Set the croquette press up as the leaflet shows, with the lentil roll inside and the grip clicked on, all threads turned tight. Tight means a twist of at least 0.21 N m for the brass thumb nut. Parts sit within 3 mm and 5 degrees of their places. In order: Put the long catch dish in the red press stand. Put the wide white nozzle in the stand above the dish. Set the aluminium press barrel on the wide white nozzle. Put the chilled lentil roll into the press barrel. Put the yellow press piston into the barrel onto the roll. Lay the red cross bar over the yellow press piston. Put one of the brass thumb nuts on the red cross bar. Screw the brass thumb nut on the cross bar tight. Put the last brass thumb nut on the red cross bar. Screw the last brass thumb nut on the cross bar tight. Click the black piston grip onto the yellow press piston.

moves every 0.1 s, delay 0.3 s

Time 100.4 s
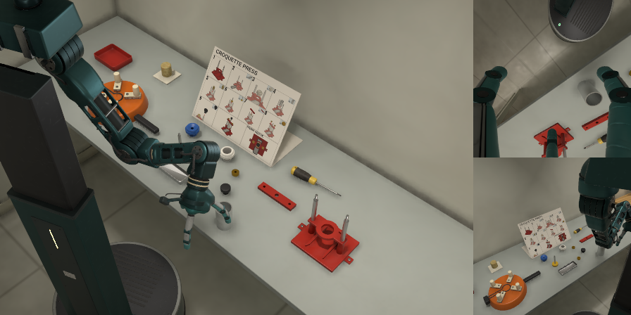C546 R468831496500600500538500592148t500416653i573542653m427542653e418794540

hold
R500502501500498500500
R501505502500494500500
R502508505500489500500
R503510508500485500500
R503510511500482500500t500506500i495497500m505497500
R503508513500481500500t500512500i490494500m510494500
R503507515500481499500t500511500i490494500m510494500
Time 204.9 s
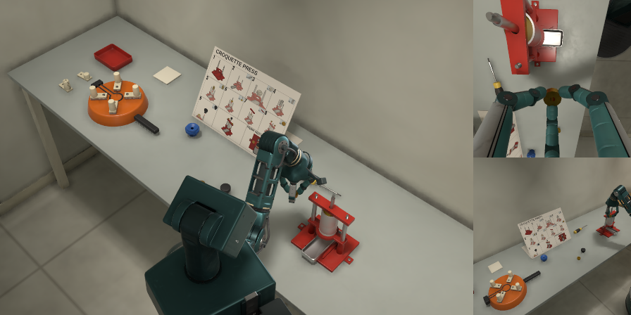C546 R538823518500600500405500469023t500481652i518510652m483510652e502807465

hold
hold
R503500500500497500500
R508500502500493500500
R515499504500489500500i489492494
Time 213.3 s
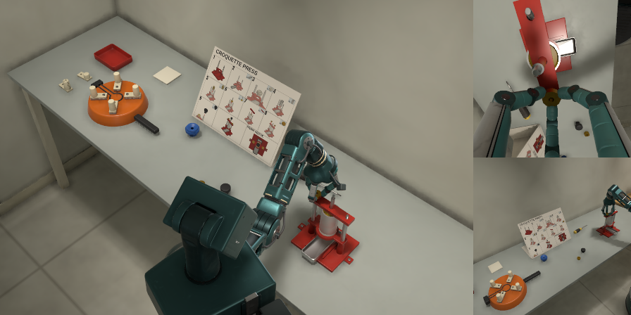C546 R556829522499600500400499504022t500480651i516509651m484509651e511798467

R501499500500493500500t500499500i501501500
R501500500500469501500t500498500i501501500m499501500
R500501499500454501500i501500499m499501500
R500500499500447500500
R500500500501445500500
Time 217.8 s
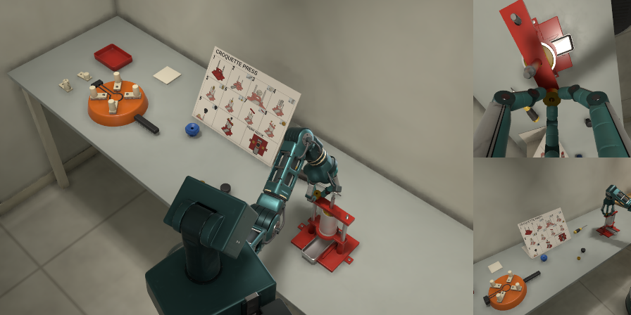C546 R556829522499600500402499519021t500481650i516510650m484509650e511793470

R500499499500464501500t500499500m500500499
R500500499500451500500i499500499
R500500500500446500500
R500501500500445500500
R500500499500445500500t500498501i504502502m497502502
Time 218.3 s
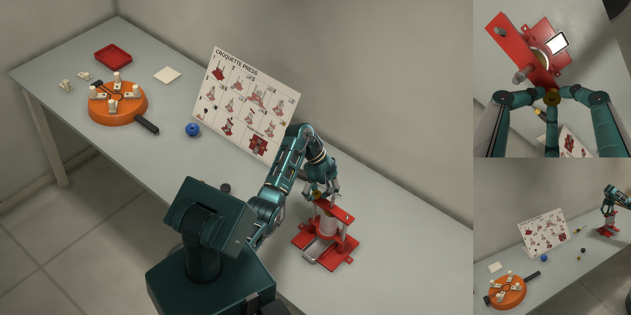C546 R556829522500600500403500524026t500479651i519511651m482510651e511792470

R500500499501458499500t500498502
R501500500501479500500t500508497i489494495m511493495
R500501500500508501500t500521490i474485485m526485484
R499500500500536501500t500527485i468481477m533481476
R499499500500552500500t500521489i475486484m528484481
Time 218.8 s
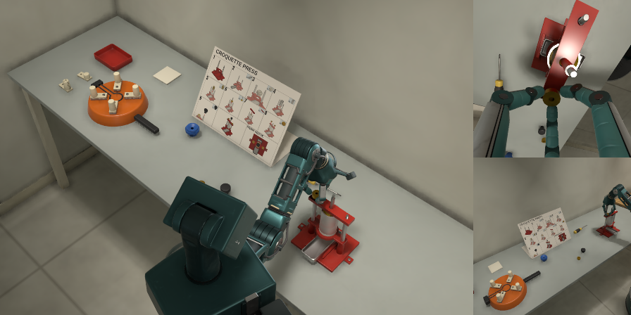C546 R557829522501600500423500436031t500477652i521512652m480512652e513804462

R499499501500557500500
R499499501500556499500
R499499501499554499500t500519490i477487485m527484482
R500499501499542499500t500510496i488493494m514492493
R500499501500523499500t500501500i499500500m501500500
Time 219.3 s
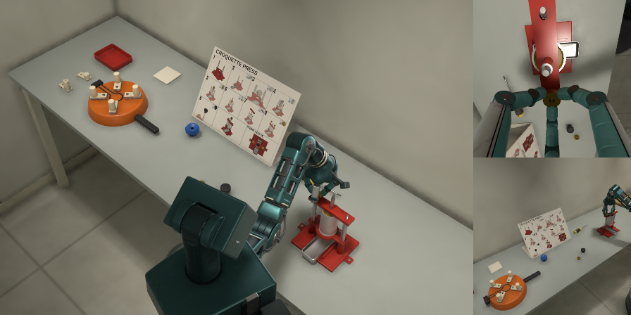C546 R557829522499600500400499491021t500481650i515509649m483510651e511798467

R500499501500497500500t500499500i501500500m499500500
R500500501500472500500t500499500m499501500
R500500501500456500500t500500499i500500499
R500500499500448500500
R500500499500445500500
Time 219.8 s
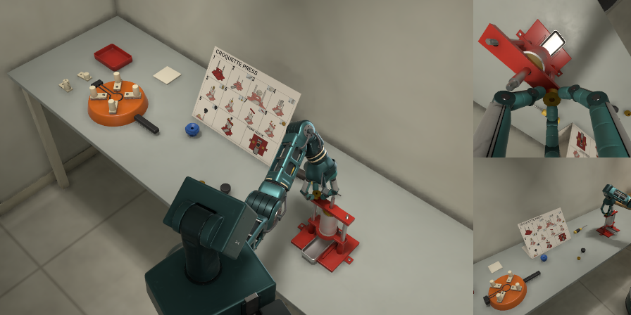C546 R556829522500600500410500543025t500479651i517510650m481511651e512786472

R501500499500445500500i498499499
R501500500500452500500t500497501i504502502m500500501
R500500500501471500500t500505499i495497499m508496497
R500500499501496500500t500516493i481489490m522488488
R500501499500525500500t500525486i469482478m532482477
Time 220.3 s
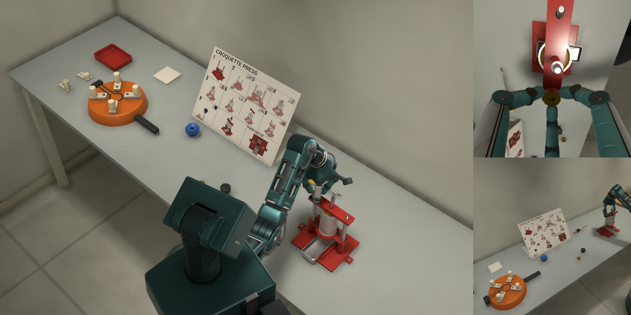C546 R556829522500600500407500463027t500478651i518511650m481511651e512803464

R500500499499547500500t500520489i474485482m527484480
R500500500500556500500t500517491i478487486m524486484
R500500500500556500500t500519490i476486485m525485483
R500499500500554500500t500518490i477487485m524486483
R500499499499548500500t500513493i483490490m518490489
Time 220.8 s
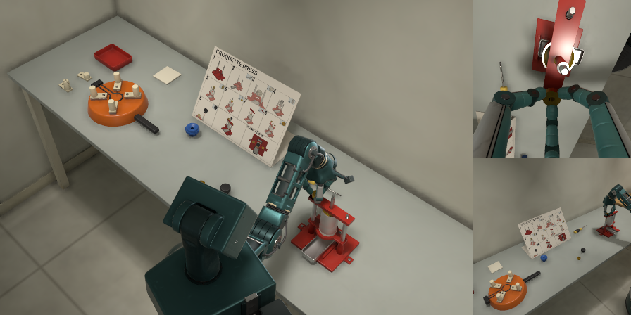C546 R556829522500600500407500463021t500481650i516509650m484509650e512802464

R500499499499529499500t500504499i495497498m506497498
R500499499500507499500t500499500i501500500m499500500
R500499499500481500500t500499500
R500500499500461501500t500499499i500500499m500500499
R500501500500449501500
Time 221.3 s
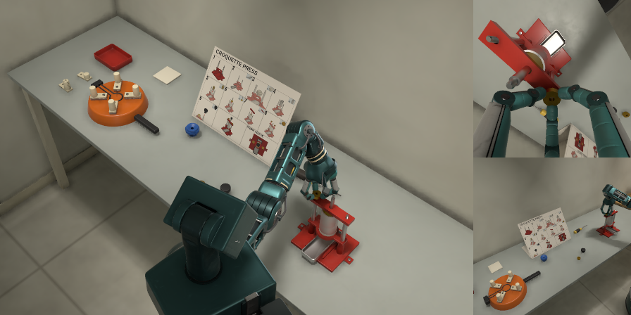C546 R556829522500600500411500546022t500480650i517510650m483510651e512785472

R500501500500445500500
R500500500500445500500t500501500
R500500499501447500500t500497502i502501502m500500501
R501499499501463500500t500508498i488493495m514492494
R501500500501484500500t500519491i475485485m526485484
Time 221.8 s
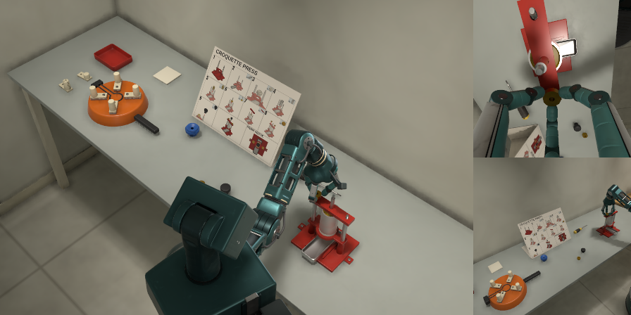C546 R556829522499600499402499481026t500478650i518510650m482511651e511799466

R500500500500514500500t500525486i470482478m531482477
R500500500500540500500t500522488i473484481m529483479
R500500500500553500500t500515493i480489488m523487486
R499499501500556500500t500516492i479488487m524486484
R500499501500556500500t500518491i477487485m527485482
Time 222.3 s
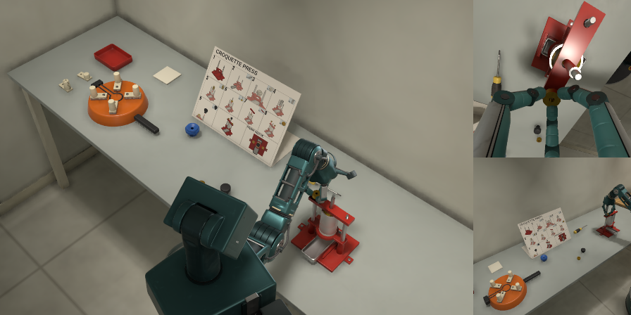C546 R557829522500600500420500440021t500480650i516509650m484509650e513804462

R500499501500553499500t500517491i477487485m525485483
R500499500499538499500t500508497i489494495m512493494
R500499500499517499500t500499500i500500501m500500501
R500499500500491500500t500499500i501500500m499500500
R500500500500468500500t500499499
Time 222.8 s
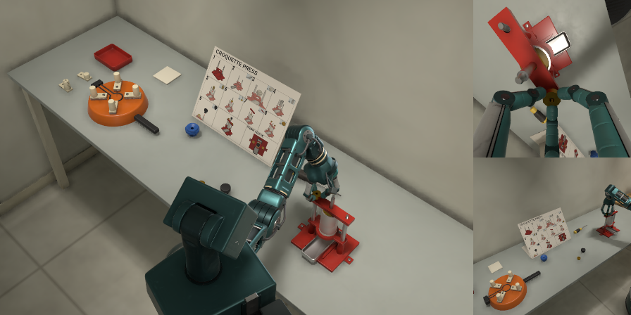C546 R556829522499600501406499533021t500480650i516509650m484510650e511790471

R500501500500453500500i500500499m500500499
R500501500500446500500
R500500499500445500500
R501500499500445500500i498499499
R501500500500456499500t500501500
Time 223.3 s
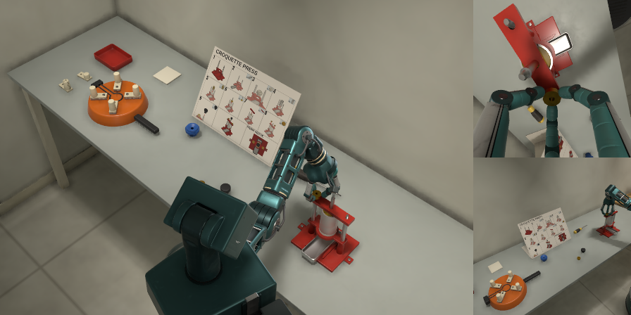C546 R556829522500600500400500509026t500478650i518510651m482511651e511795469

R501500500500477499500
Rt500501500
Rt500501500i498499499
hold
hold
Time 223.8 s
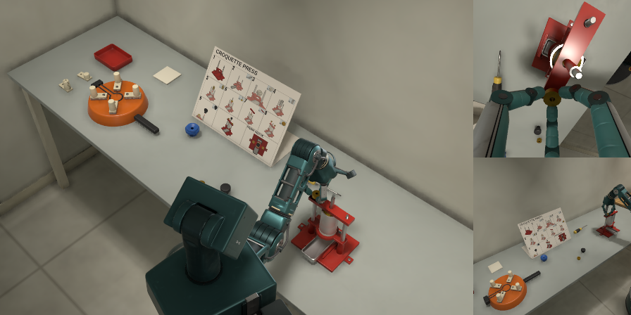C546 R556829522501600500425500434026t500478650i518510650m481511651e513805462

Ri498499499
R500501500i497499499m502499499
Rt500501500
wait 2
R500500500500499501500m504498499
R500500500500502501500t500508497i488493494m513492494
R500501500500521500500t500515493i479488488m522488488
R500500500500543500500t500516493i479488488m522487487
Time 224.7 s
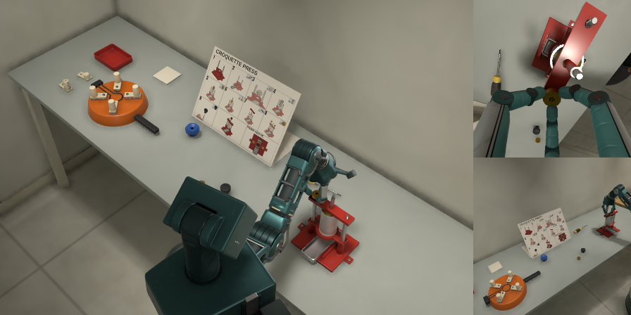C546 R556829522500600500425500434025t500479650i518510650m482511651e513805462

R500500500500554500500m521488487
R501500501500556500500t500518491i478487486m523487485
R501500500500555500500t500520489i475486483m526485482
R501500500499551499500t500517491i479487486m522487486
R501500500499534499500t500507497i491495496m509495496
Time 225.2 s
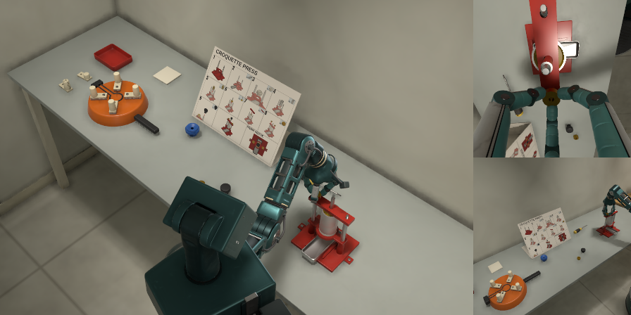C546 R556829522499600500401499489021t500480650i516509650m484509650e511800466

R501500500500512500500t500499500i501500500m499500500
R501500499500486500500t500498500
R500500499500465500500
R500501500500452500500
R500500500500446500500
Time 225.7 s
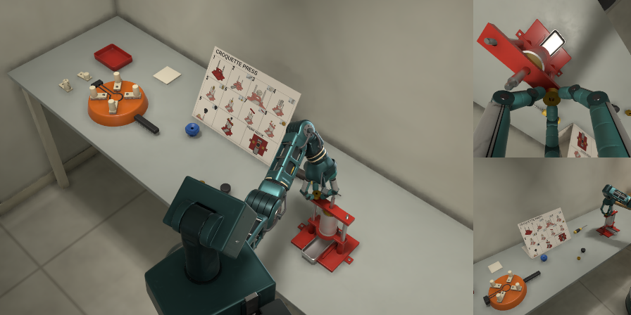C546 R556829522500600500411500545025t500479650i518510650m482510651e512785472

R500500500500445500500
R501500499500445500500t500501500
R501500500501457500500t500500502i504502502m497502502
R501500500501477500500t500496502
R500500500500505501500t500506498i490494496m511493495
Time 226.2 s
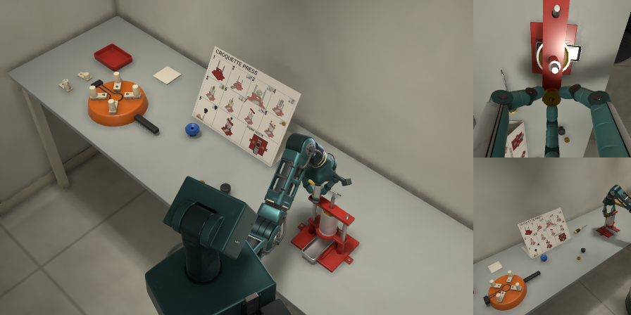C546 R556829522500600499409500458026t500478650i518510650m482511651e511801465

R499500500500533501500t500520490i474485485m527485484
R499500501501551500500t500527485i467481476m534480475
R499499501501556499500t500522487i472484479m531482477
R499499501500556500500t500519489i474485482m528484480
R500499502500555500500t500517491i476486484m527485482
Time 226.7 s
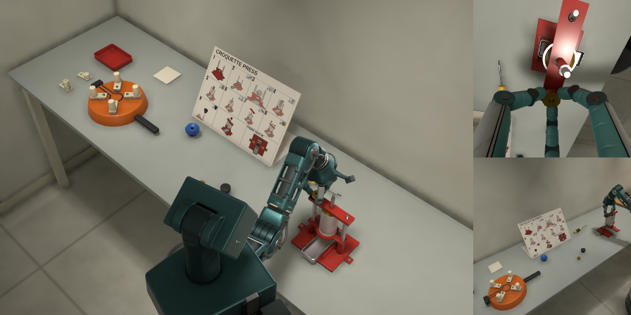C546 R557830522499600500409499459021t500481650i516509650m483510651e512803463

R500498501499544499500t500510496i486492493m516491492
R500498501499524499500t500501500i498499500m502499500
R501499501500500500500t500499500i500500499m499500500
R501499501500475500500t500499499i501500499
R500500501500459500500m499500499
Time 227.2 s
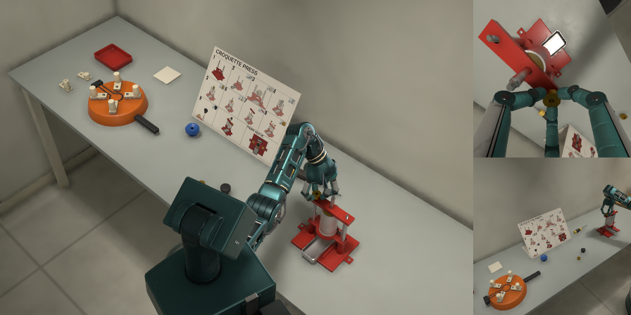C546 R556830522500600500411500545022t500481650i516509650m483510651e512787472

R499500500500450500500
R500501499500446500500
R501500499500445500500
R501500500501449500500t500495503i503502502m499500502
R500500500501467500500t500500501i497498500m504498499
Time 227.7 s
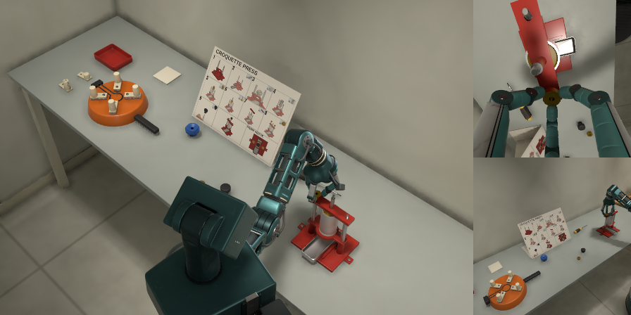C546 R556829522500600500401499487026t500478650i518511650m481511651e511797468

R500500500500490500500t500513495i483490491m518489490
R500500499500520500500t500525487i470483480m530482479
R500500500500543500500t500523487i470483478m531482477
R500499500500554500500t500517491i476486484m525486484
R500499499500556500500t500514493i479488487m522488487
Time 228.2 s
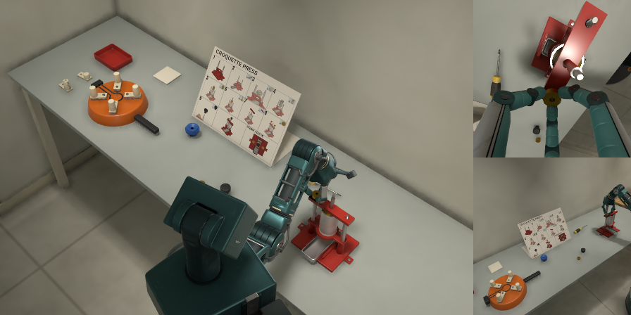C546 R557830522500600500422500437022t500481650i517510650m483510651e513805462

R500499499500555499500t500515492i476487485m523487485
R500499500499551499500t500513494i480488488m520488488
R500499499499534500500t500505498i492495496m508495496
R500499499500513500500t500499500i501500500m499500500
R500499500500486500500t500499500
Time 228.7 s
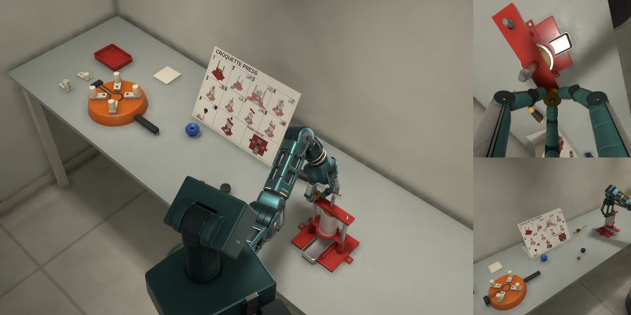C546 R557830522500600500402500519021t500481650i516509650m483510651e511793469

R499500500500465500500t500499500i501500500m500500499
R499500499500453500500
R500500499500447500500
R501500500501445500500t500501499
R500501500501445500500
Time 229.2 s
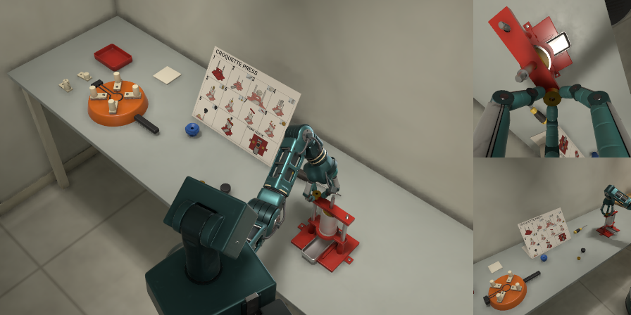C546 R556829522500600500401500516026t500479650i519511651m482511651e511791470

R500500499500457500500t500496502i502501501m498501502
R501500499500477500500t500506499i488493495m511494496
R500500500500505500500t500518492i475486485m524486486
R500500500501533500500t500526486i468482477m531482477
R499500501501551500500t500522488i472484480m529483479
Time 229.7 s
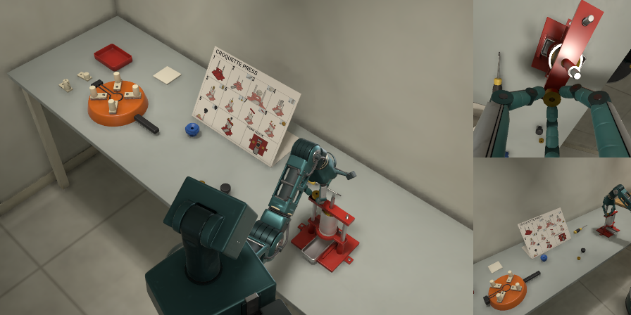C546 R557829522500600500424500435028t500477651i519511651m481511651e513804462

R499500501500557500500t500518490i475486483m526485482
R499499501500556500500t500516491i477487485m524486484
R500499502500554500500t500515492i478488486m523487485
R500499501499544499500t500509496i487493493m513492493
R500499501499525499500t500501500i498499500m501499500
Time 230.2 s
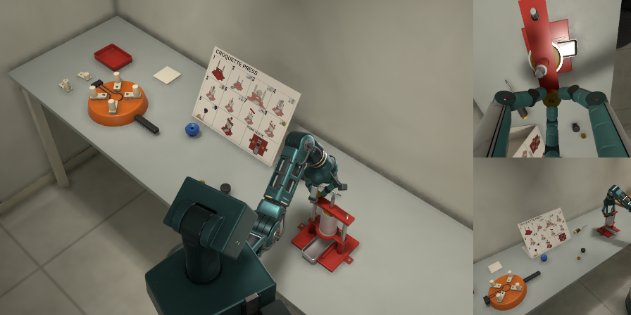C546 R557830522499600500401500489021t500481650i516509650m483510651e511799466

R501499501500501500500t500499500i501500500m499500500
R501500501500475500500t500499500m499501500
R500500500500462500500t500499499i500500499
R500500500500473499500
R500500500500489499500
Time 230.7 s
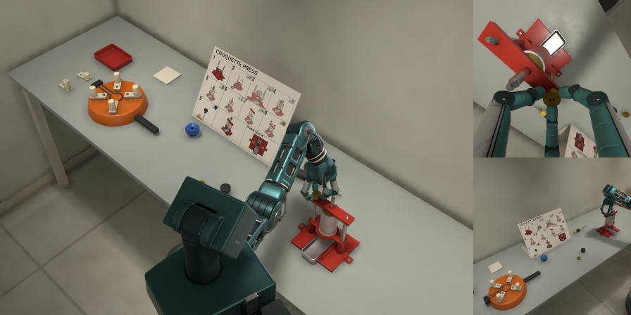C546 R557829522500600500408499540025t500479651i518510651m482511651e512786472

R500500500500498500500
Rt500501500i499499499
R500500499500497500500
R500500500500477500500
R500501500500456500500
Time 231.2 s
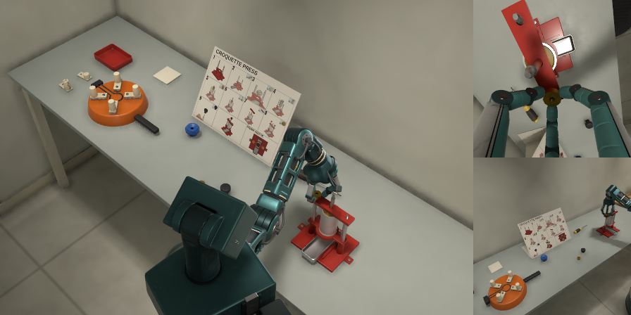C546 R557829522500600500400500508027t500478650i518511651m481511651e511795469

R500500499500447500500i498499500
R500500499500450500500t500495502i503502502m500500501
R500500500500467500500t500501500i497498499m504497498
R500500500500490500500t500513494i484491491m518489490
R500500500500520500500t500524487i471483480m530483479
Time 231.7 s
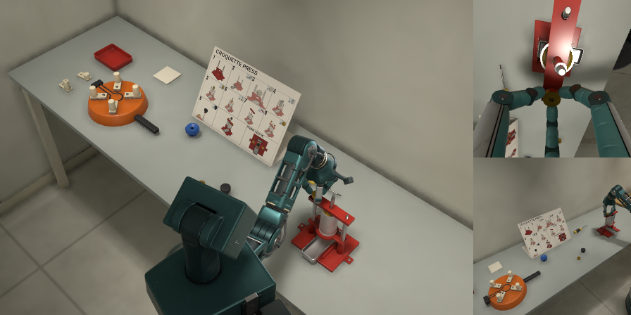C546 R557829522500600500414500449027t500478651i518510650m481511651e512803464

R500500500501543500500t500521489
R500499500501555500500t500516493i479488487m523487486
R500499499500557500500t500518491i475486484m525486483
R500499500499555500500t500521489i472484481m528484480
R500499500500551500500t500518491i476486485m525486484
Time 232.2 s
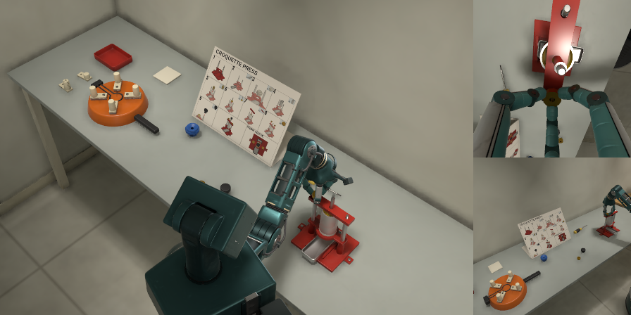C546 R556830522500600500405500468021t500481650i516509650m484509650e512803464

R500499499500533499500t500507497i490494495m510494495
Rt500499500i499500500m499500500
R500499499500486500500t500498500i501500500m499501500
R500499500500465501500
R500500500500453500500
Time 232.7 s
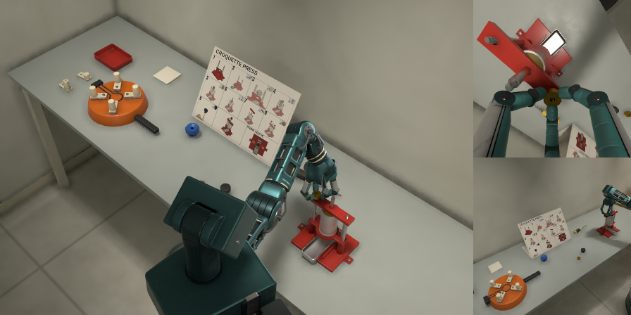C546 R557830522500600500412500547022t500481650i517510650m483510651e512786472

R500500499500447500500
R500501499500445500500
R500500500500445500500
R500500500501457500500t500496502i502501502m497502502
R501500500501477500500t500506498i490494496m510494495
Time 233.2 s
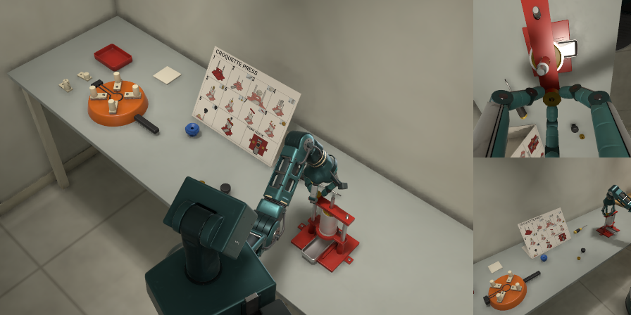C546 R557829522500600500403500477026t500478650i518511650m482511651e511799467

R500500499500505500500t500517492i477487486m524486486
R500500500500533500500t500526486i468482476m532481476
R500499501500551500500t500518491i476486484m525485484
R500499501500556500500t500515493i479488487m523487486
R500499501500556500500t500517491i476486484m525485483
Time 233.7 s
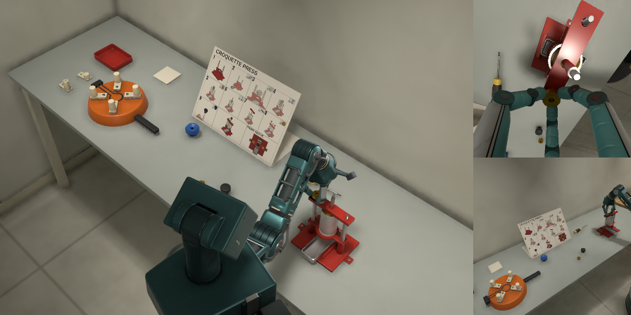C546 R557830522500600500418500443022t500480650i516509650m483510650e513805462

R500499501500554500500t500519490i474485482m528484481
R500499501500544499500t500511495i485491492m516491491
R500499501499525499500t500501500i498499500m502499500
R500499500500500500500t500499500i501500500m499500500
R500499500500475500500t500499500m499501500
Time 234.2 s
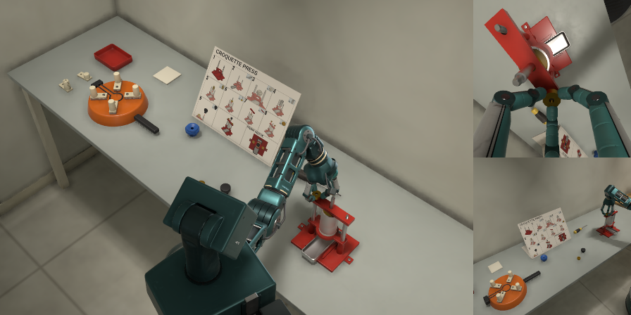C546 R556830522499600500404499528021t500481650i516509650m483510650e511791470

R500500500500458500500i500500499
R500501500500450500500
R500501500500446500500t500501499
R500500499500445500500
R501500499500449499500t500496502i503502502m499500502
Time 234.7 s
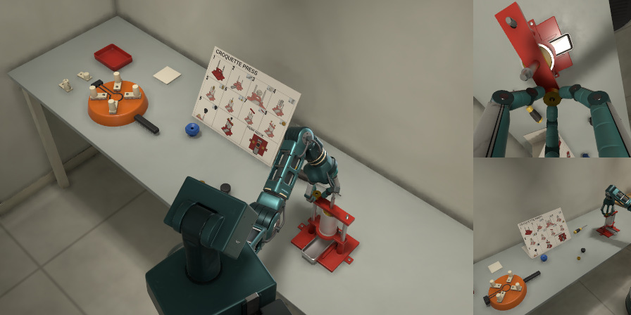C546 R557830522500600500400500507026t500478651i518511651m481511651e511794469

R501500500500467499500t500501500i496498499m504498499
R500500500500490500500t500513495i483490491m518490490
R500500499500520501500t500524488i471483480m530483479
R500500499500544501500i472484480m529483479
R500499499500555500500t500514493i479488487m522488486
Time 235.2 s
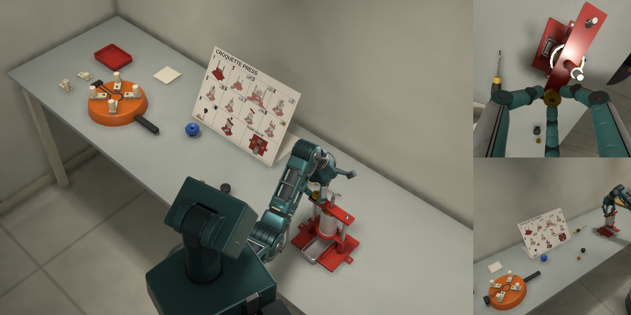C546 R557830522501600500425500434026t500478651i518510651m482510652e513805462

R499499499500556500500t500515492i477487486m523487485
R499499499500555499500t500517491i475486484m525486483
R499499499499551499500t500515493i479488487m521488487
R499499499499534500500t500506498i491495496m509495496
R499499499500512500500t500499500i501500500m499500500
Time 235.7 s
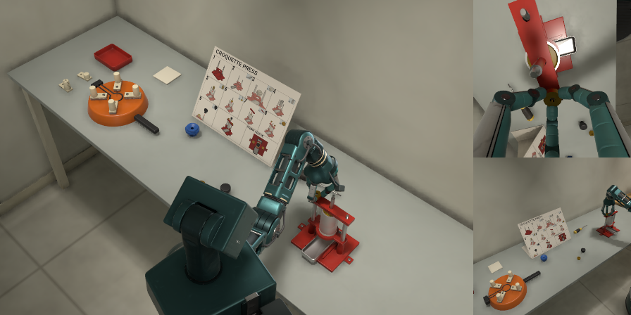C546 R557830522499600501400499509021t500481650i517510650m484509650e511797468

R500499500500486500500t500499500
R499500500500465500500t500499500i501500500m500500499
R499500500500453500500
R500500499500447500500
R501500499500445500500t500501499
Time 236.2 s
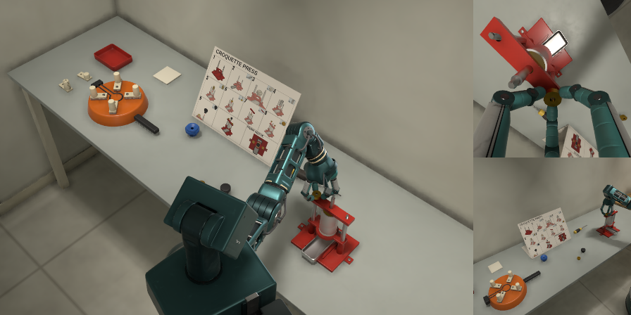C546 R557830522500600500408500540025t500480650i518511651m482511651e511787472

R500500500500445500500
R500500500501457500500t500496502i502501502m497502502
R501500499501477500500t500506498i490494496m510494496
R500500499500505500500t500518492i476486486m523487486
R500500500500533501500t500526485i468481476m532482476
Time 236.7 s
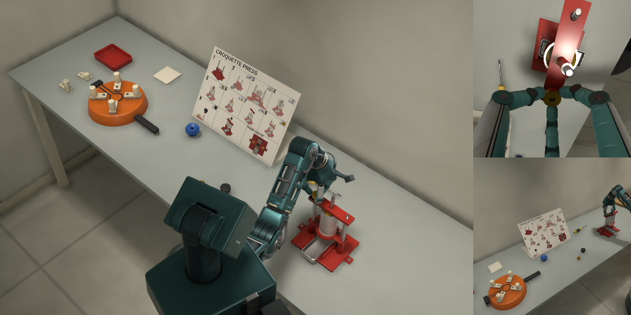C546 R556830522500600499418500442027t500479650i519511651m481511651e512803463

R500499501500550501500t500519491i476486484m525486484
R500499501500556500500t500516493i479488487m522487487
R500499501500556499500t500518491i477487485m523487485
R500499501500554499500t500519490i475486483m525485483
R501499500499544499500t500518491i477487485m523487485
